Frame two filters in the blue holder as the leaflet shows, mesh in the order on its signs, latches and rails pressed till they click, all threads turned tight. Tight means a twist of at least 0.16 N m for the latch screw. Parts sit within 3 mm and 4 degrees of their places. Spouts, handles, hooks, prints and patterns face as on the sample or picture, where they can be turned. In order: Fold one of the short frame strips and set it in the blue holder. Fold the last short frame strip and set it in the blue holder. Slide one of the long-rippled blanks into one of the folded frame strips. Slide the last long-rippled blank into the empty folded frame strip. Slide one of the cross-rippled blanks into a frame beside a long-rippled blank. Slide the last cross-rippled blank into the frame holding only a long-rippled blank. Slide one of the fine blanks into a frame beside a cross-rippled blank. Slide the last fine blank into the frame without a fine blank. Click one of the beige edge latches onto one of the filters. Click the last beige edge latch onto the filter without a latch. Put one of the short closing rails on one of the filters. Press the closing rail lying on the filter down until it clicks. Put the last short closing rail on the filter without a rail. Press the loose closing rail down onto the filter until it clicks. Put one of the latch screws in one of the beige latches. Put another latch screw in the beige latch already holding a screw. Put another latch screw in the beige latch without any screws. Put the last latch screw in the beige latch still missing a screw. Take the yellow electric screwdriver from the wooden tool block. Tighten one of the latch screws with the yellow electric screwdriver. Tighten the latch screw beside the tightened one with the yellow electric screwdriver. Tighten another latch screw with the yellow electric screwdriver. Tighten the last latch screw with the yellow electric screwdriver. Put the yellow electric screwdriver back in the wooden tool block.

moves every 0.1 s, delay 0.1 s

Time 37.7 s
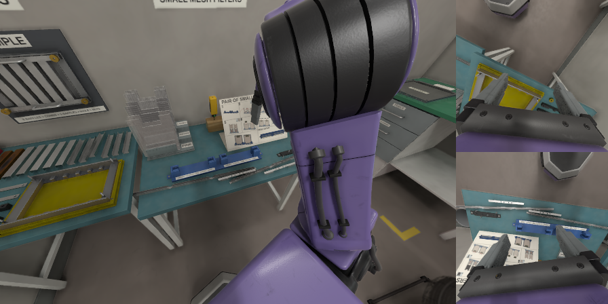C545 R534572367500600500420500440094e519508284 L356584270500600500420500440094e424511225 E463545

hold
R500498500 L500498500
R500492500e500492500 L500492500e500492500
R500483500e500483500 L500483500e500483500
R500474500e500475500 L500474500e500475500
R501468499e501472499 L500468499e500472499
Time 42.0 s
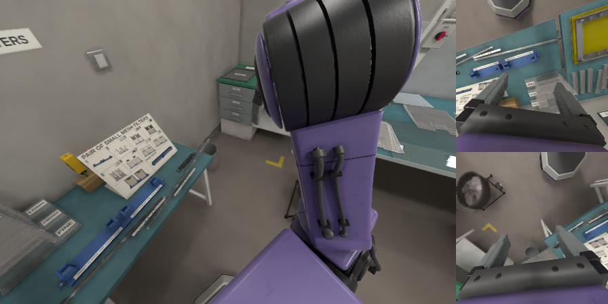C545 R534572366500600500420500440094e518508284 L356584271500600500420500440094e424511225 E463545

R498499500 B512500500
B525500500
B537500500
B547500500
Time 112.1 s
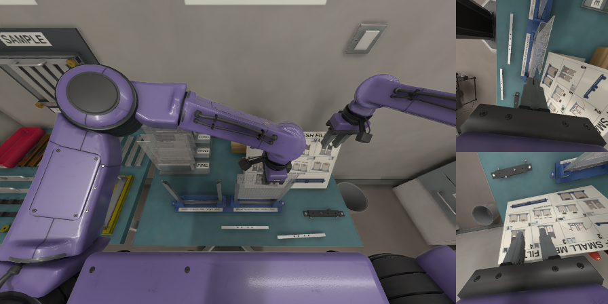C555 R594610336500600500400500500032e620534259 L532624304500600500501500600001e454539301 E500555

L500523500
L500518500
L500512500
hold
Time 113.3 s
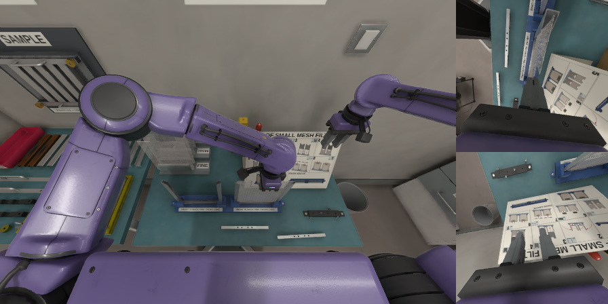C555 R594610336500600500400500500032e620534259 L532630303501600500501500600001e455540301 E500555

L500503498
L500508499e501507503
L500511500
L500511500
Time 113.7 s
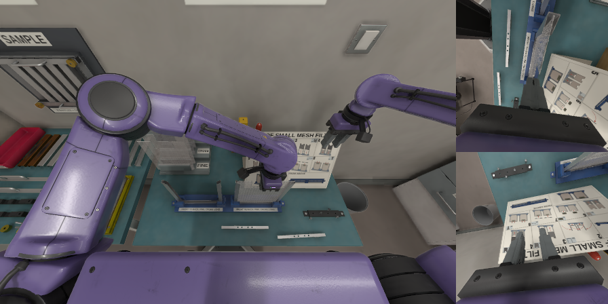C555 R594610336500600500400500500032e620534259 L532631303500600500501500600001e456541302 E500555

hold
L499507500
hold
hold
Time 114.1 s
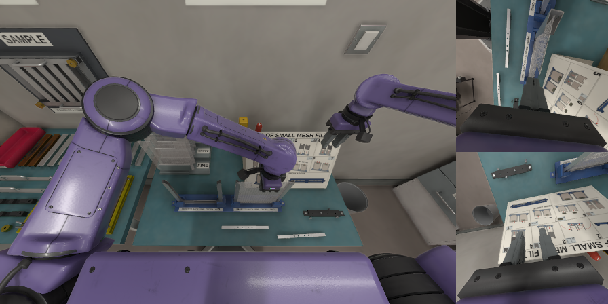C555 R594610337500600500400500500032e620534260 L532632303501600501501499600001e456542302 E500555

hold
hold
L499503500
L499500501
L499500502
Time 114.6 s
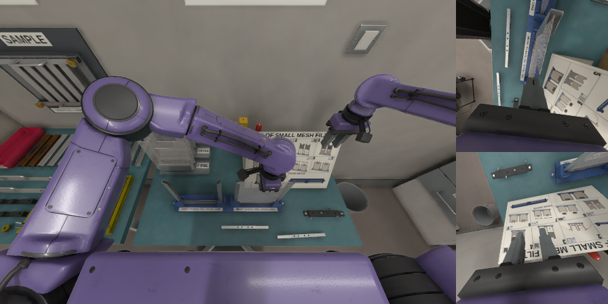C555 R594610337500600500400500500032e620534260 L532631303501600500501500600001e455542302 E500555

L499500503500500500521
hold
L500500501
hold
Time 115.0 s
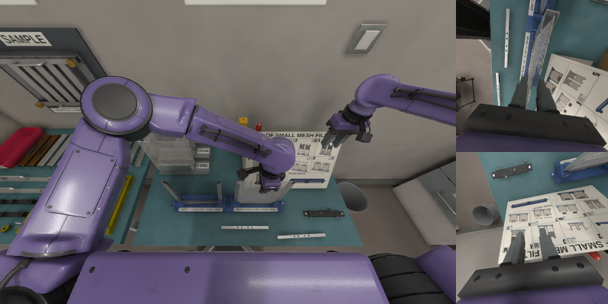C555 R594610336500600500400500500032e620534259 L532631304501600500501500600022e455542302 E500555

hold
hold
hold
L500485500
L499469500
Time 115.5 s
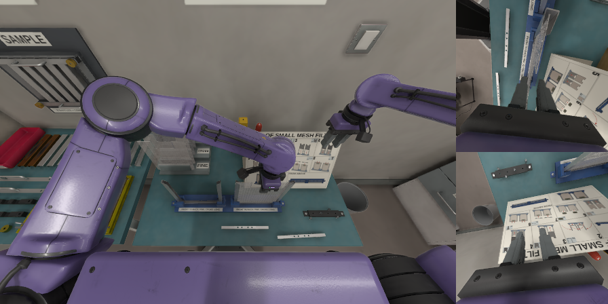C555 R594610336500600500400500500032e620534259 L532631304501600500501500600022e455541301 E500555

L498451502e489478492
L495441504501500501500e485475490
L487438511502500501500e478475490
L479440519e472477490
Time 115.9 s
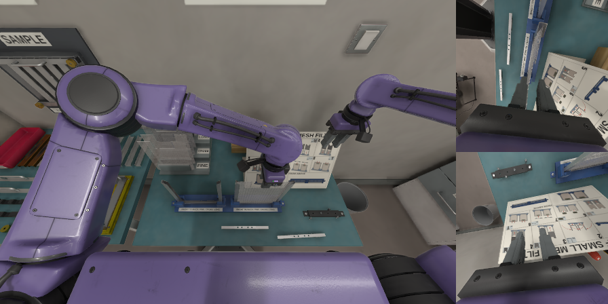C555 R594610336500600500400500500032e620534260 L532618304501600501501499600022e452535299 E500555

L468450529502500500500e464483493
L460461537e460490495
L453474543502500500500e458497498
L449484545e458502500
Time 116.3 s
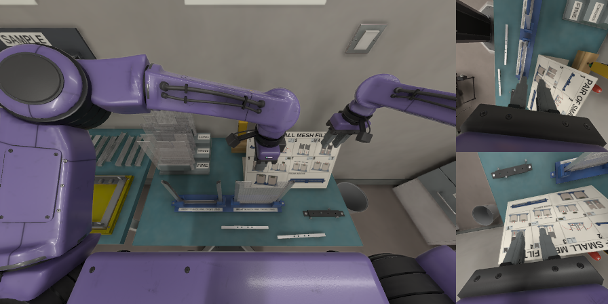C555 R594610336500600500400500500032e620534260 L523600313501600503501497600022e441529297 E500555

L448492547502500501500e459507501
L447497547502500501500e462510501
L447500547503500501500e464512500
L447500547e466512499
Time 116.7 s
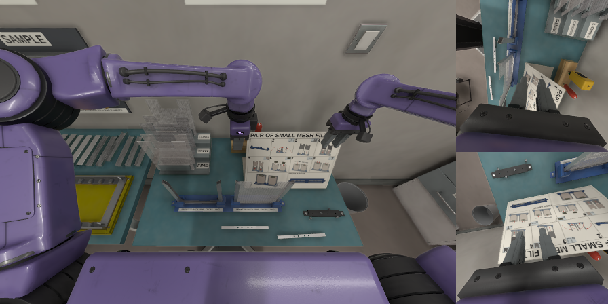C555 R594610336500600500400500500032e620534259 L506596328501600505501495600022e427531297 E500555

L447500547e470513499
L447500547502500500500e473514499
L448500547503500500500e476515499
L448500547e479515499
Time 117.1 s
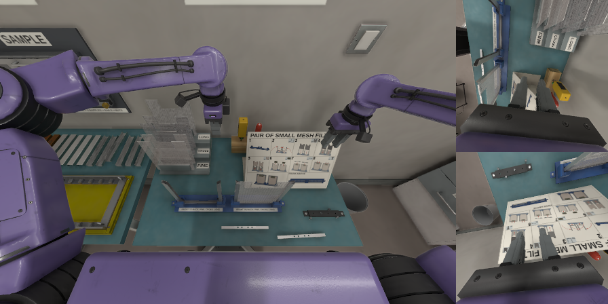C555 R594610336500600500400500500032e620534259 L488596344501600507501493600022e416535297 E500555

L447500547503499501500e482515500
L447500547
L447500547503500501500
L448500547
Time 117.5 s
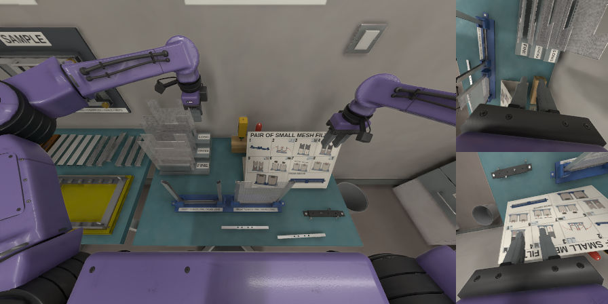C555 R594610336500600500400500500032e620534259 L468596362500600510500490600022e409541297 E500555

L448500548503500500500
L448501548e501518507
L448502548503500500500
L449506547503500501500
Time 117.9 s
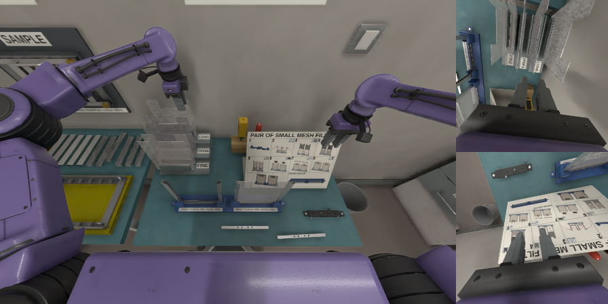C555 R594610336500600500400500500032e620534259 L451596378500599512501488599022e409547299 E500555

L451514545503500501500
L456522540503500501500
L470534528
L485540515
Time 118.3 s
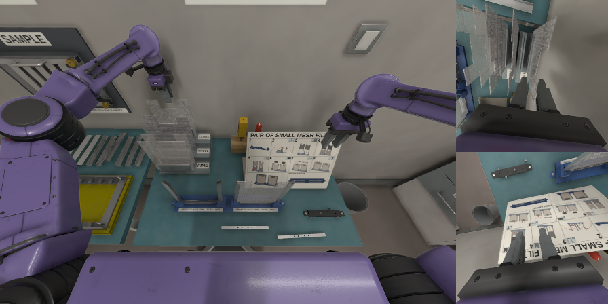C555 R594610336500600500400500500032e620534259 L434601392500599514501486599022e415554304 E500555

L496532505
L500518501
hold
hold
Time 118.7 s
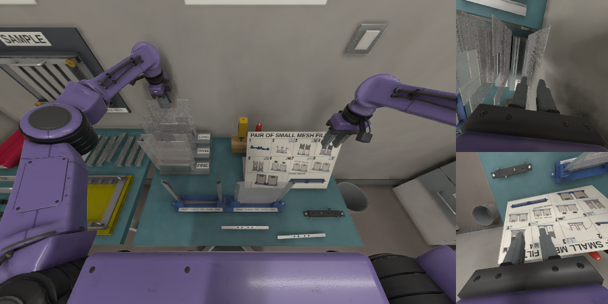C555 R594610336500600500400500500032e620534259 L432610395500599515501485599022e415557304 E500555

hold
hold
L500506501
L501512501
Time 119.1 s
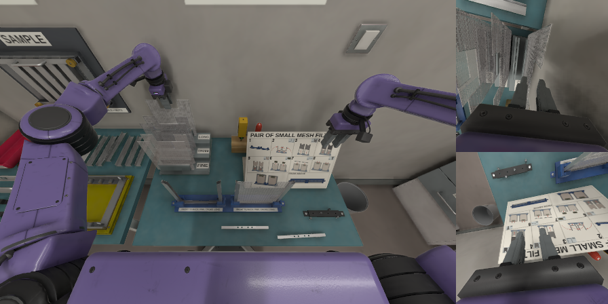C555 R594610336500600500400500500032e620534259 L432611395500599516501484599022e414557304 E500555

L501516501
L501515500
L500513500
L499511500
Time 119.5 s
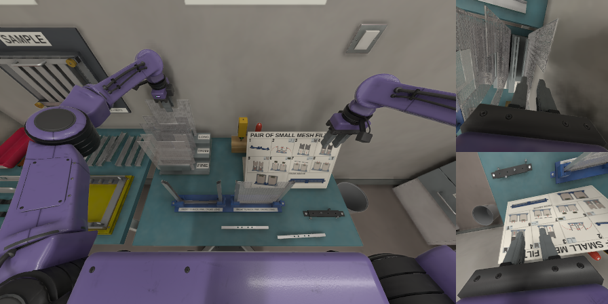C555 R594610336500600500400500500032e620534259 L433616395500599515501485599022e415559305 E500555

L499508500e498507500
hold
hold
hold
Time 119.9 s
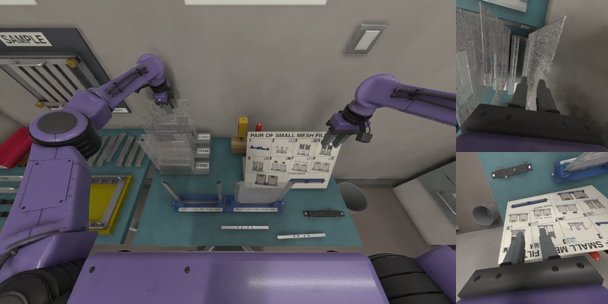C555 R594610336500600500400500500032e620534259 L432619395500599516501484599022e414561305 E500555

hold
L501500499500500499478
hold
L500500500
hold
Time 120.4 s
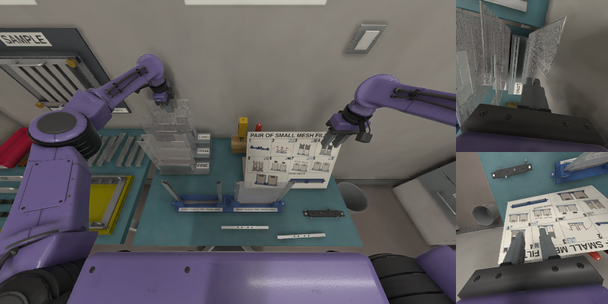C555 R594610336500600500400500500032e620534260 L432618395500599515501485599003e414561305 E500555

hold
L500500502
hold
hold
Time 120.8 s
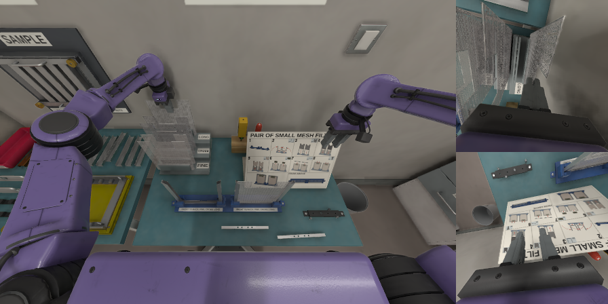C555 R594610336500600500400500500032e620534260 L432618395500599514501486599003e414561305 E500555

L500483502
L500466502
L500451502
L501446502
L500440502
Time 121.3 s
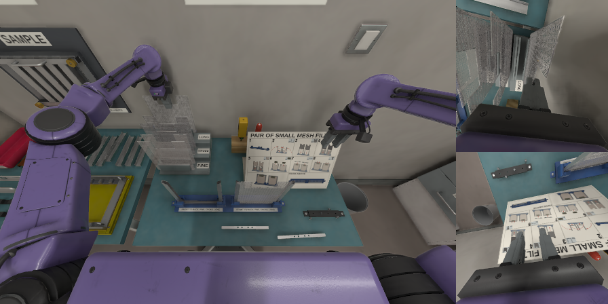C555 R594610336500600500400500500032e620534259 L432608395501599514501486599003e416556305 E500555

L501437501501500500500
L501437497498500500500
L502440495
L505444488498500499500
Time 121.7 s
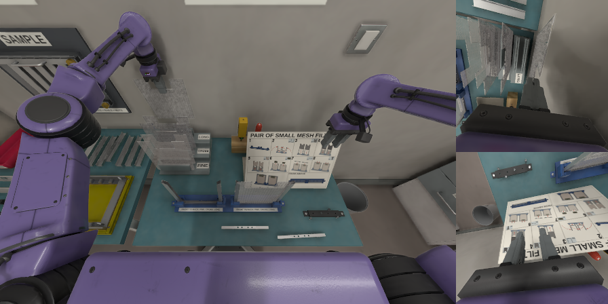C555 R594610336500600500400500500032e620534259 L433588395501599514500486599001e425549305 E500555

L509447479498500499500
L512452468498500499500e474475486
L515459457497500499500
L519468447
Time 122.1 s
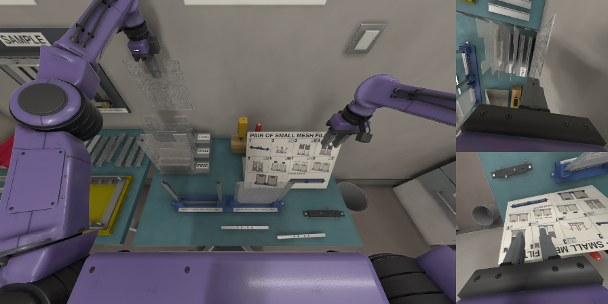C555 R594610336500600500400500500032e620534259 L435572389502599512500488599001e424543303 E500555

L522478440497500499500
L524487436497500499500
L525494435496500499500e461487469
L525498435496500499500e467490471
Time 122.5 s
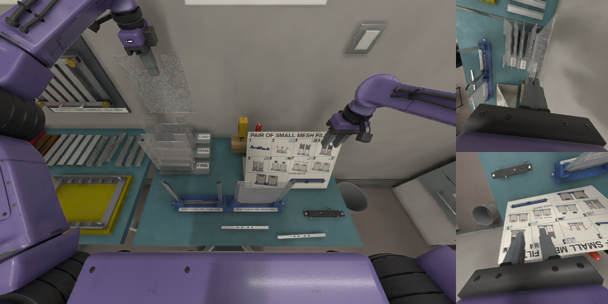C555 R594610336500600500400500500032e620534260 L443562368502599510500490599001e405534290 E500555

L525500435496500499500e472492473
L525500435496500499500e476492473
L525500434496500498500e480492474
L525500434e483492476
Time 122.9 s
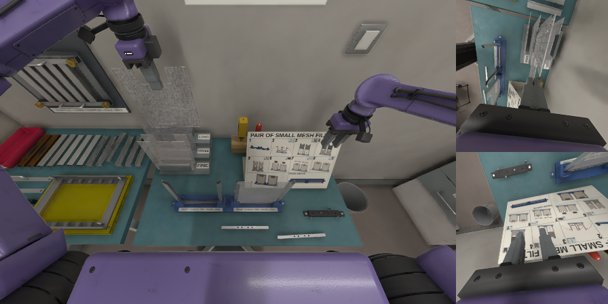C555 R594610336500600500400500500032e620534259 L451562347503600507500493600001e396531281 E500555

L525500434496500499500e486492477
L525501435496500499500
L525502435496500499500
L525504436
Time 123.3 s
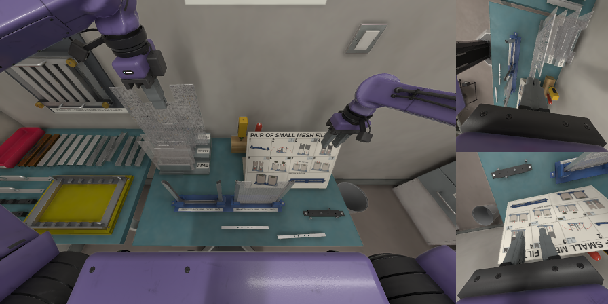C555 R594610336500600500400500500032e620534260 L458562328504600504500496600001e393529275 E500555

L524508436497500499500e493494484
L520512446497500499500
L513516465
L506515484
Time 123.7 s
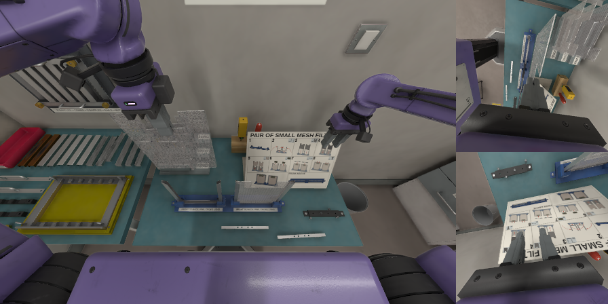C555 R594610337500600500400500500032e620534260 L466564308505600502500498600001e390527270 E500555

hold
L500505499499500499500
hold
hold
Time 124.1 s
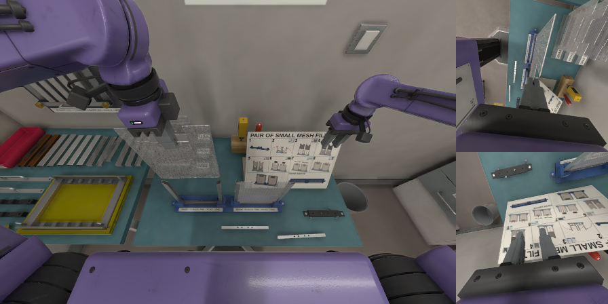C555 R594610336500600500400500500032e620534259 L468567303505600501500499600001e389527269 E500555

hold
L501508500
L502514500
L502518500
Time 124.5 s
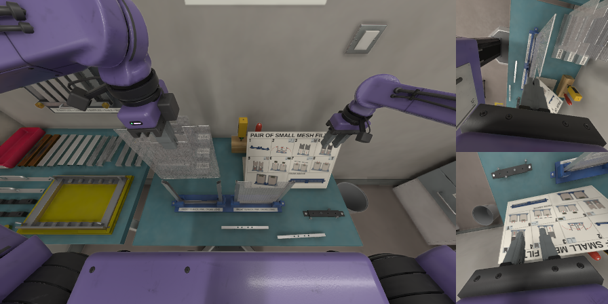C555 R594610336500600500400500500032e620534260 L468568303506600500500500600001e389528269 E500555

L500515500
L497510500
L495506500
L495506500
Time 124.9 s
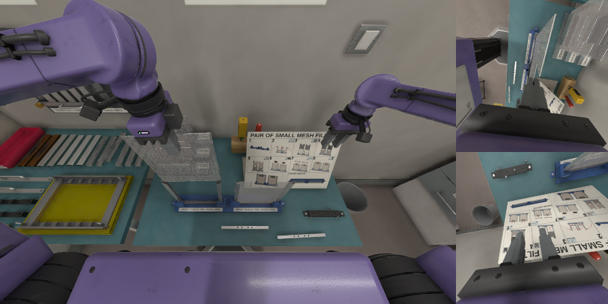C555 R594610336500600500400500500032e620534259 L468573303506600500500500600001e388530270 E500555

L497509500
L501514500500500502500
L505517500500500503500
L508519500500500504500e509500513
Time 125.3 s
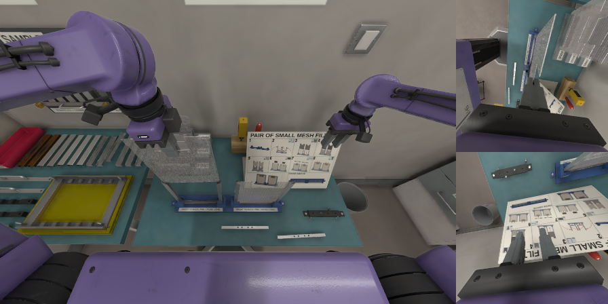C555 R594610336500600500400500500032e620534260 L467577303505600500500500600001e388531271 E500555

L508518500500500504500
L506513501500500503500
hold
hold
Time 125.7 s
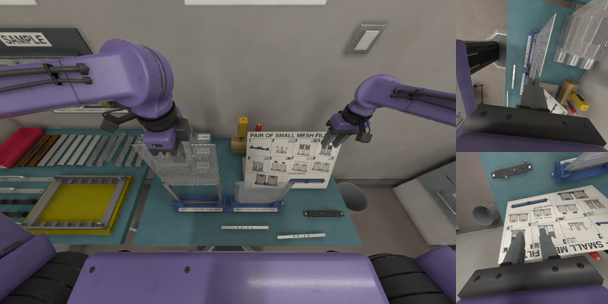C555 R594610336500600500400500500032e620534259 L469582304501600500500500600001e390531274 E500555

hold
hold
L500522500
L500544500
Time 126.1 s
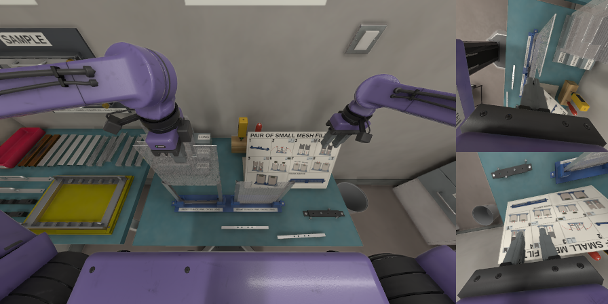C555 R594610336500600500400500500032e620534260 L470584304501600500500500600001e390531275 E500555

L500561500e497524517
L500565500e498526518
L500566500e499528519
L501566499e501527519
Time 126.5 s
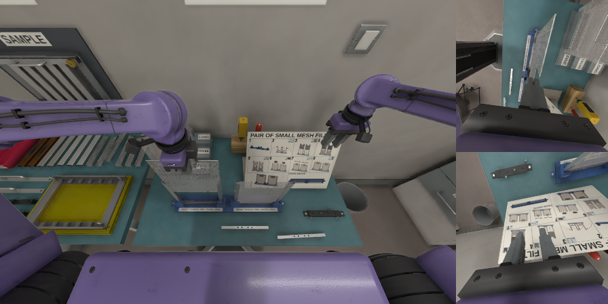C555 R594610336500600500400500500032e620534259 L470602304500600500500500600001e390537279 E500555

L501564499e502528519
L500560499e503526517
L500548500e503522514
L500534500
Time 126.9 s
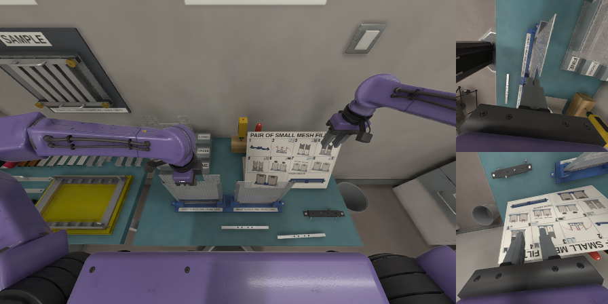C555 R594610336500600500400500500032e620534259 L470623304500600500500500600001e390546286 E500555

L500523500
L500518500
L500512500
hold
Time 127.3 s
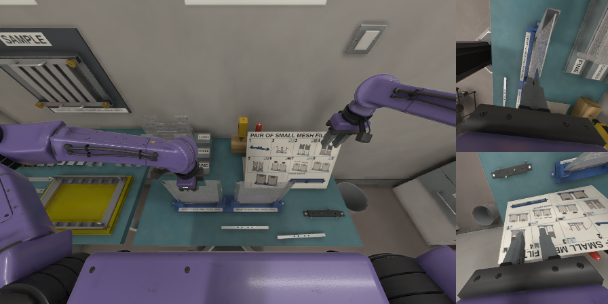C555 R594610336500600500400500500032e620534260 L470632304500600500500500600001e391550289 E500555

L500502500
hold
hold
L500501500500500500521
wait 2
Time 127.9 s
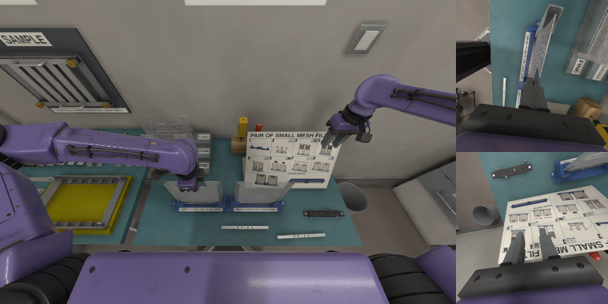C555 R594610336500600500400500500032e620534260 L470633304500600500500500600022e392551289 E500555

hold
hold
hold
hold
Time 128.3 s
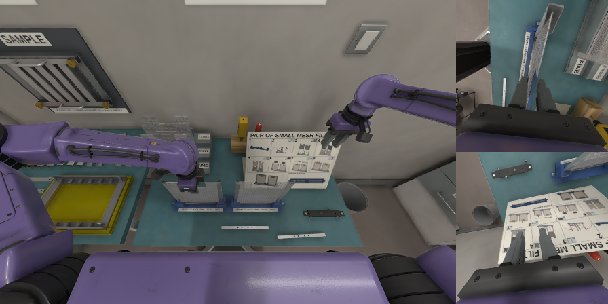C555 R594610336500600500400500500032e620534260 L470633304500600500500500600022e392551289 E500555

hold
L500485500
L499470501e496488491
L495453507e492482484
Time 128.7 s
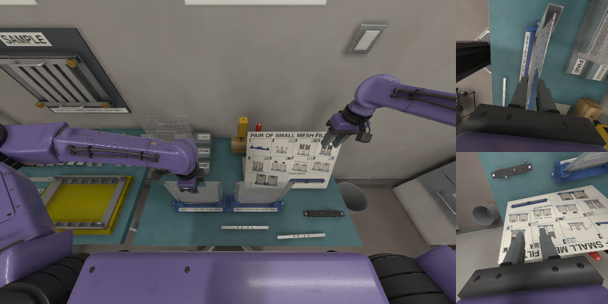C555 R594610336500600500400500500032e620534259 L470631304500600500500500600022e391549288 E500555

L491446515e490482481
L483448528e489486481
L475457540e491493485
L469469550e491500490
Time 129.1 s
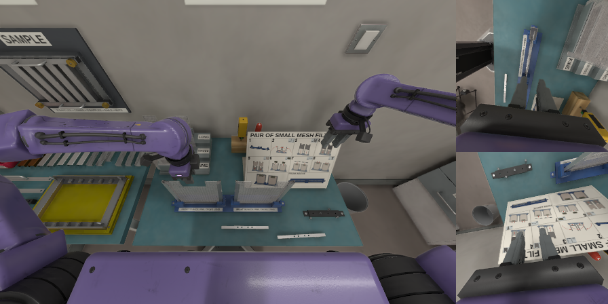C555 R594610336500600500400500500032e620534260 L467616308501600501500499600022e388545283 E500555

L465479556e494504495
L464488558e497506500
L463493559e501507505
L463497559500500501500e503508508
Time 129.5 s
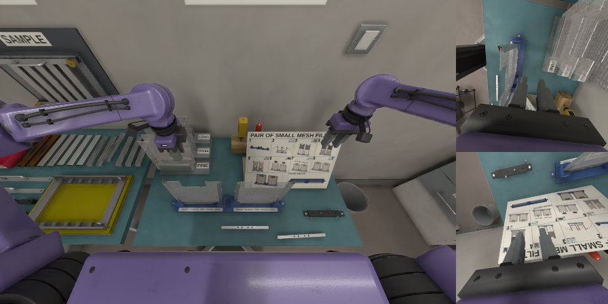C555 R594610336500600500400500500032e620534259 L457607326501600500500500600022e386545280 E500555

L463498559e507508512
L463500560
L463501560
L464505559
